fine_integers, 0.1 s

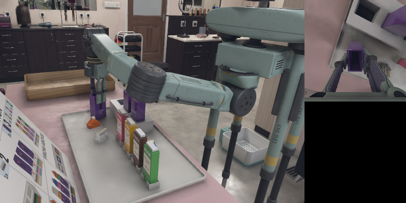R 518 -451 956, 0 0 -100, -15 99 0, 36. Base. Camera 978 371 1343, -63 -67 -40, -74 67 5
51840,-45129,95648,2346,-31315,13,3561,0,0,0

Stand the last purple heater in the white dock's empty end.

51689,-45130,98190,2620,-31294,14,2882,-4,7,0
